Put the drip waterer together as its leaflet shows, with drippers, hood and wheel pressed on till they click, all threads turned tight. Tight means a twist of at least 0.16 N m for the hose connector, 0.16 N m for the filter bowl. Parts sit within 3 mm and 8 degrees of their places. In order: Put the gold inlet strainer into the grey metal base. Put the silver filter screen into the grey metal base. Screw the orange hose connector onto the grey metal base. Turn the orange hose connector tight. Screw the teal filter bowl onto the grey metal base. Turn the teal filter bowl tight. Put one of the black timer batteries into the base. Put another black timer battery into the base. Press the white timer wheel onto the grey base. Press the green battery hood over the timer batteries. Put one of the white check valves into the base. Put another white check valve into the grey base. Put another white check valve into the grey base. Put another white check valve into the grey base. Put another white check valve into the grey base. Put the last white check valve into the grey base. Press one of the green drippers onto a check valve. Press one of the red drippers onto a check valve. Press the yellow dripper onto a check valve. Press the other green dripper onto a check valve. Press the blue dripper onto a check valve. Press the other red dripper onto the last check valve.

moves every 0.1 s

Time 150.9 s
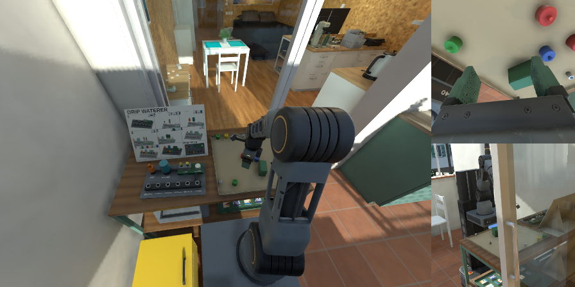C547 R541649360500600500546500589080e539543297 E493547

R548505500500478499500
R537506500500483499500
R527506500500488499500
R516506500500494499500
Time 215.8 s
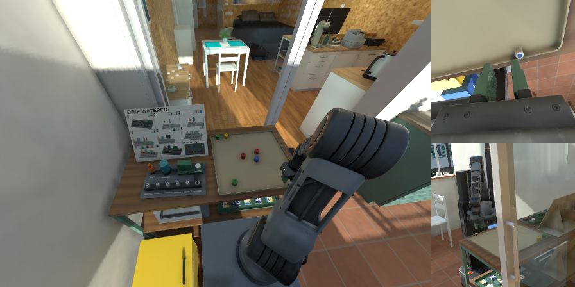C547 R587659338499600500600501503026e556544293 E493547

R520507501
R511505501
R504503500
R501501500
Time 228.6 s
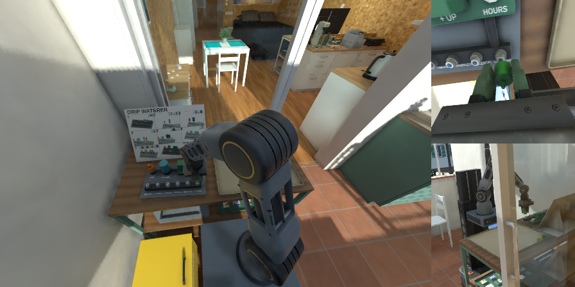C547 R478654338500600501599500511027e516544291 E493547

R435491496499502501500
R435491496
R435492497500502500500
R436494497500502500500
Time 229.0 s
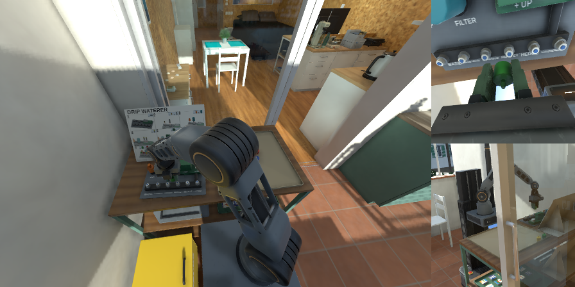C547 R447649337501600500600499508027e503550293 E493547

R436496496500502501500
R440501496
R448507497500501501500
R461512498500501501500
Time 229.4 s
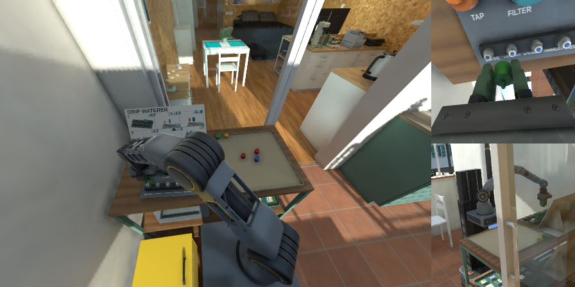C547 R423651335501600500600499506027e489560296 E493547

R474515499500501501500
R486515500
R494512500
R499507500
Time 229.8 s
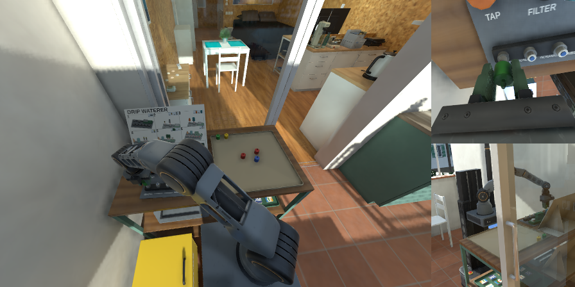C547 R417656335500600500600500506027e483567297 E493547

R500503500
hold
hold
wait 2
R500506499504500500500
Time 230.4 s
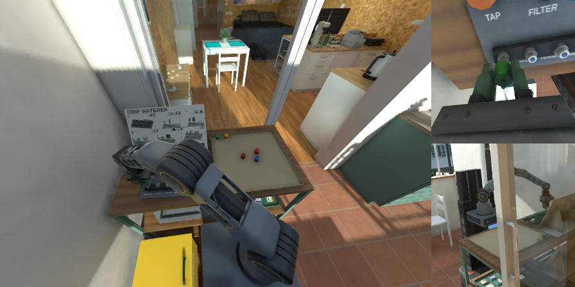C547 R417657335500600500600500506027e483567297 E493547

R501512498508500500500
R501512497510500500500
R500508499509500500500
R500504500505500500500
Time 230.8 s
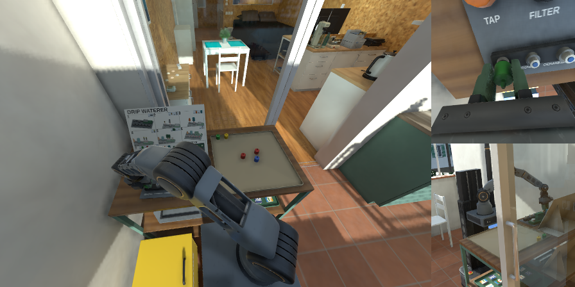C547 R418661334500599513600499506027e482567294 E493547

R500503500
R500502501
hold
R500500502499500500500
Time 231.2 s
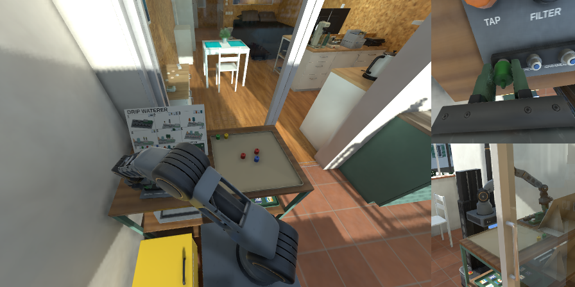C547 R417662335500599514600499505027e481567294 E493547

R500500502497500500500
R501501502494500500500
R501502501492500500500
R500501501493500500500
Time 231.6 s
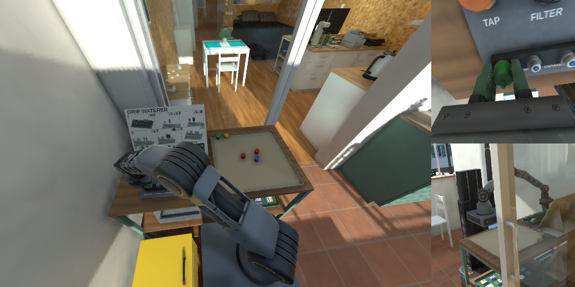C547 R418662335500600508600500505027e481569297 E493547

R499501500494500500500
hold
R500500500499500500500
hold
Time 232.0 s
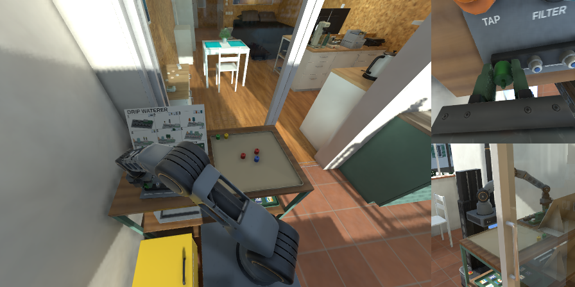C547 R417663335500600501600500505027e481570298 E493547

hold
hold
R501502500
R501505500
R500506500
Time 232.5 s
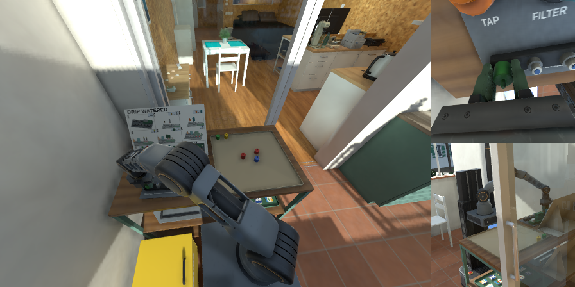C547 R418664335500600501600500505027e481570298 E493547

R500506500
R500506500
R500508500
R500511500
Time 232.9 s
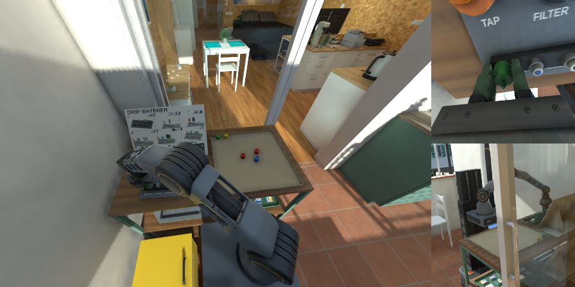C547 R417665335500600501600500505027e480571299 E493547

R500513500
hold
R500501501
hold
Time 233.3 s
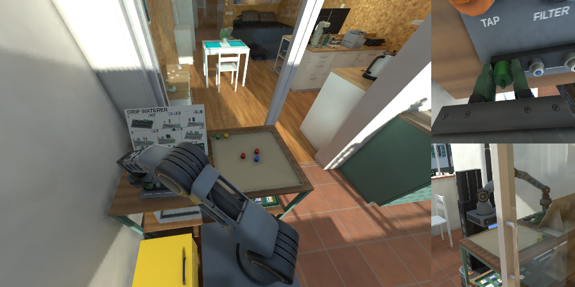C547 R418664335500600501600500505027e481571298 E493547

hold
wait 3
R500501500500500500513
hold
hold
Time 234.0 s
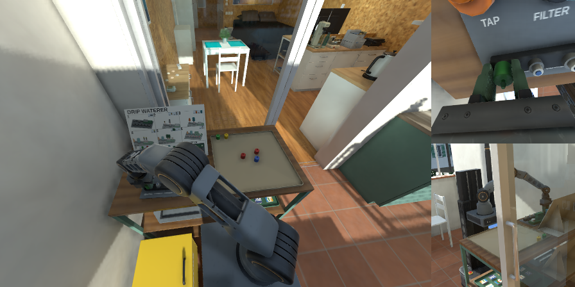C547 R417665335500600501600500505028e480571298 E493547

hold
hold
hold
R500496500
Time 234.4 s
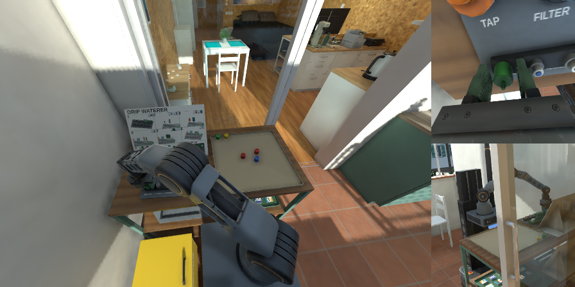C547 R417665335500600501600500505040e480571298 E493547

R501486500
R504475502
R512465505
R523461510500501499500
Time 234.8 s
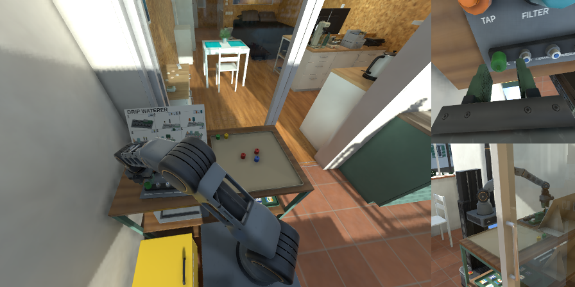C547 R420655336500600501600500505040e485565297 E493547

R540466516
R552477521499501500500
R559487524499502500500
R560496524
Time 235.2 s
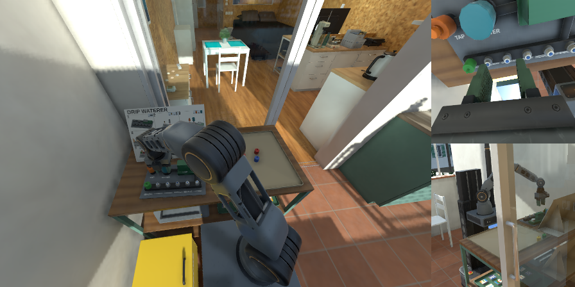C547 R440644344500600500600500503040e498554297 E493547

R561502525500501499500
R560505525
R561506525500501500500
R560507524500502500500
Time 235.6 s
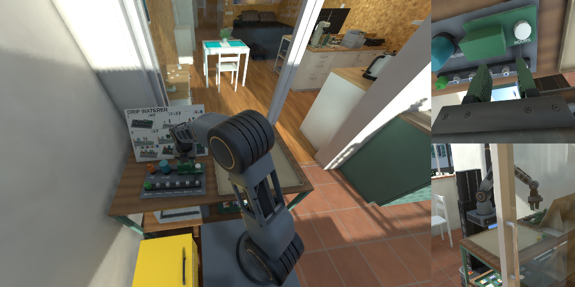C547 R470646356499600500600501502040e511549299 E493547

R561507525
R560507525500501499500
R561508525500501499500
R560507525501501499500
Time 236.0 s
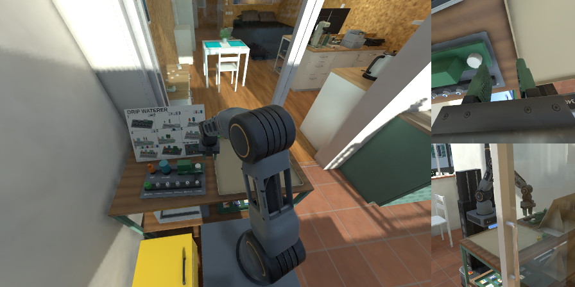C547 R496649366500600500600500500040e520548303 E493547

R561507525501502499500
R560508524
R560509525
R558509524500501499500
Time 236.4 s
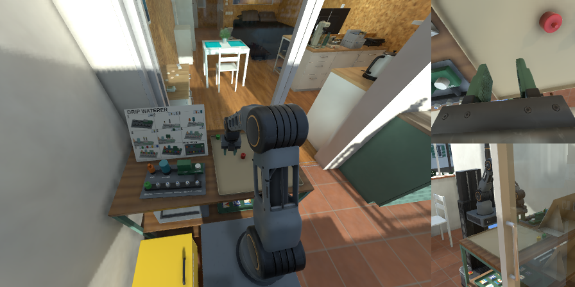C547 R519652375500600500600500498040e530550309 E493547

R550509521
R541509517500501500500
R531509513
R521509509
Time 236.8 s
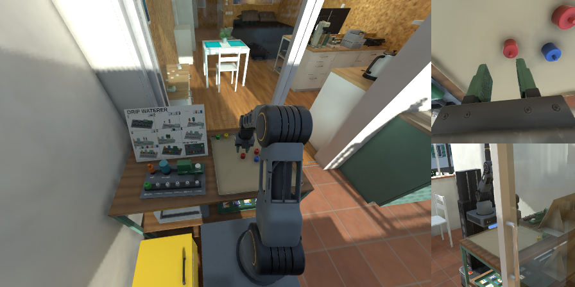C547 R539656383499600500600501497040e537554315 E493547

R512507506
R506505503
hold
hold
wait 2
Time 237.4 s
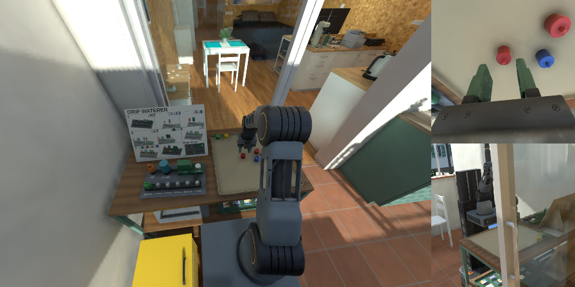C547 R541658384500600500600500497040e538555317 E493547

hold
R500505499
R501511499
R501518499
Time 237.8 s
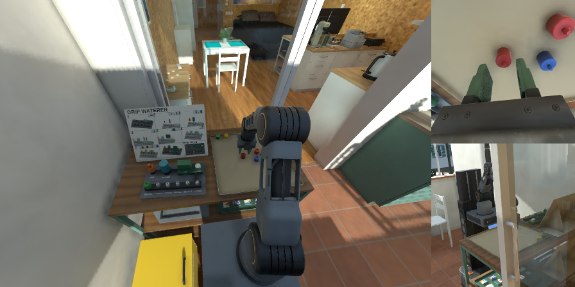C547 R541661384500600500600500497040e538556318 E493547

R501521499
R500521500
R500517500
R500512500
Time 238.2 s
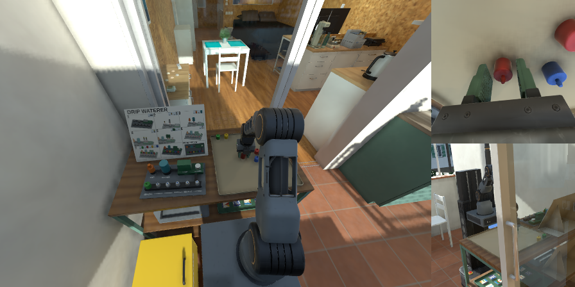C547 R541669383500600500600500497040e539560322 E493547

R500507500
R500504500
hold
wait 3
R500500500500501500460
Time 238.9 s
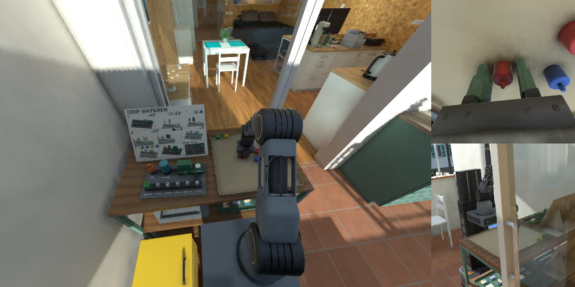C547 R541671383500600500600500497040e539561323 E493547

hold
hold
hold
hold
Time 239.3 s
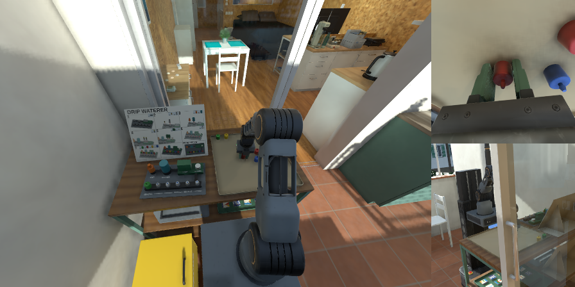C547 R541671383500600500600500496030e539561323 E493547

hold
hold
hold
R497495499
R492488497
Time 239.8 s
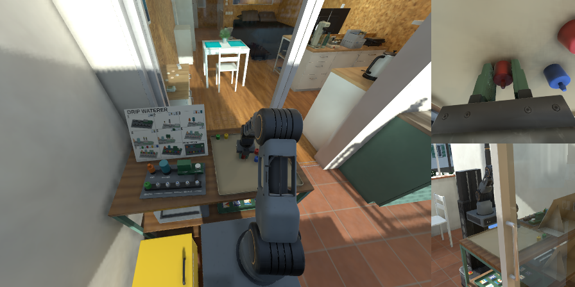C547 R541670383500600500600500496027e538560322 E493547

R481482491500499500500
R468481485
R455481480500499500500
R446481477
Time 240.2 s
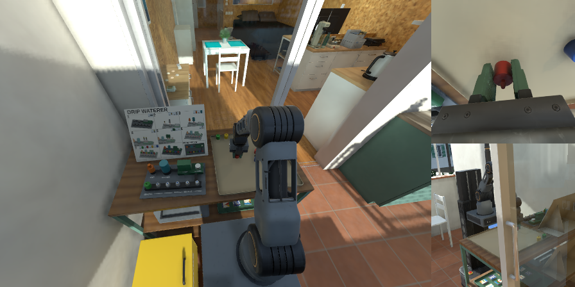C547 R528662378500600500600500497027e532554315 E493547

R441481475499498500500
R439482473
R440484474500499501500
R441484474500499501500
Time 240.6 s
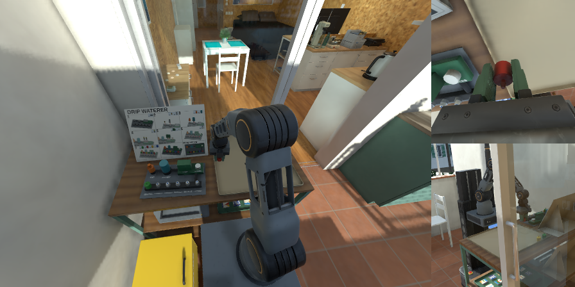C547 R505655368501600500600499499027e523549306 E493547

R439484473499498501500
R440484474
R440484474500499501500
R440484474500499501500
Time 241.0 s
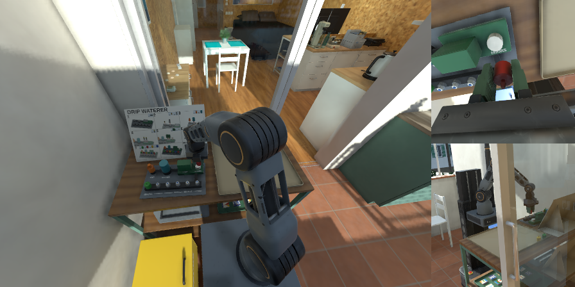C547 R476647356500600500600500501027e515547298 E493547

R439485474
R438487474499498500500
R438493474
R438501474500499501500
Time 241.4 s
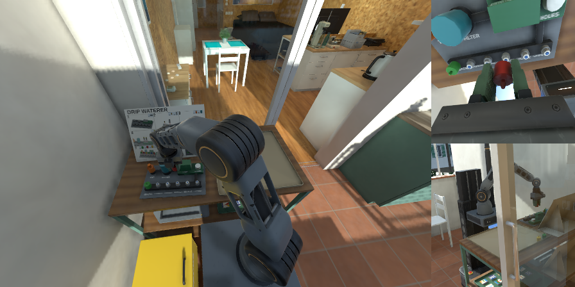C547 R450642344501600500600499503027e504550295 E493547

R446512477500499501500
R457523482
R472529489500499501500
R485528494
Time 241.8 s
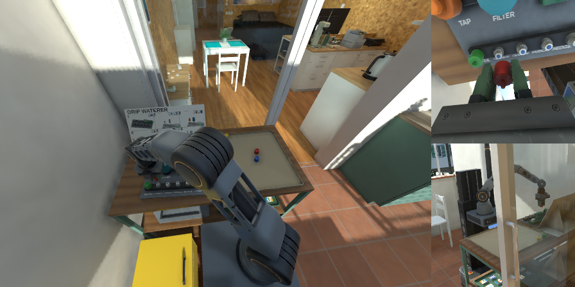C547 R431650336501600500600499504027e492558295 E493547

R494521498500499501500
R498514500
R500508500
hold
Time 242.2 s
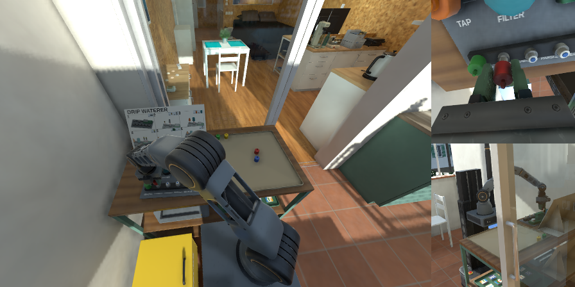C547 R429657336500600500600500505027e489561297 E493547

hold
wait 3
R500501498501500500500
R500503496502500500500
R500506498505500500500
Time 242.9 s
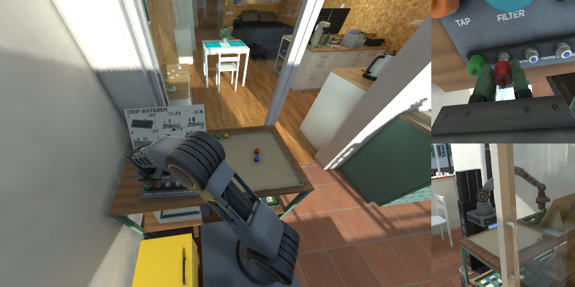C547 R429657335500600501600500505027e489560296 E493547

R501509500508500500500
R500509500509500500500
R500507500509500501500
R500505500
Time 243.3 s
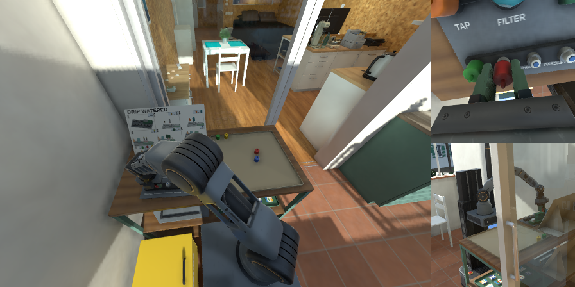C547 R429661335499599514600500505027e488560294 E493547

R500503500502500500500
R500502501
R500501501
R500500501498500500500
